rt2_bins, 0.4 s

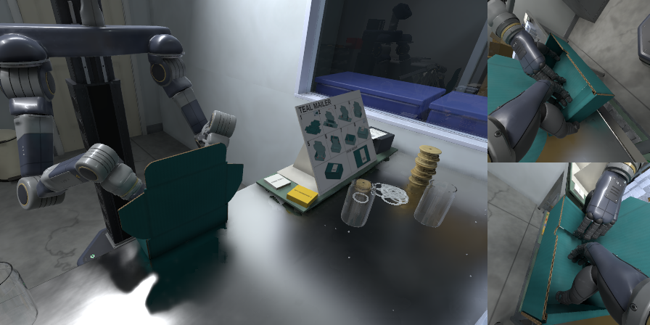R 484 -56 767, 16 -5 -99, 35 93 1, 75, tips 13 3 124, 20 93 125, 4 92 125, -13 93 121, -27 91 108. L 505 85 787, 34 12 -93, 4 99 14, 42, tips 14 -17 124, 21 -74 125, 4 -74 125, -12 -70 122, -28 -72 109. Base. Camera 1018 -271 1275, -63 60 -49, 67 74 5

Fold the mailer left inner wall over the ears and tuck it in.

0 128 128 128 128 128 128 57 128 128 128 128 128 128 128 128 128 128 128 128 128 128 128 129 128 124 138 121 132 149 128 129 128 128 128 128 128 128 128 128 128 128 128 128 128 128 128 128
